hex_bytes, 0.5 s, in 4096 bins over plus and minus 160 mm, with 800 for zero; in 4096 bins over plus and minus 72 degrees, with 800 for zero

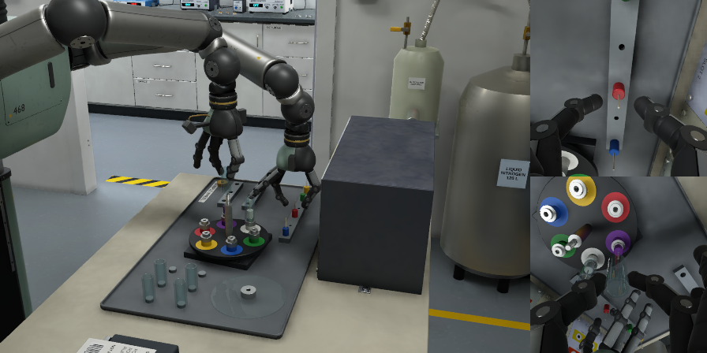R -88 500 1238, 0 100 0, -63 0 78, 18, tips 0 -20 144, 23 78 145, 0 16 146, -23 82 143. L 74 610 1313, 0 100 0, 96 0 -27, 31, tips 0 25 145, 23 -102 129, 0 -24 146, -23 -103 129. Base. Camera 670, 0 38 92, 100 0 0

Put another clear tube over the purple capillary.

81581596A7F2805800F8C800800800800800800800800800800800800800800800800800800C29800800800800800800800800800800800800800800800
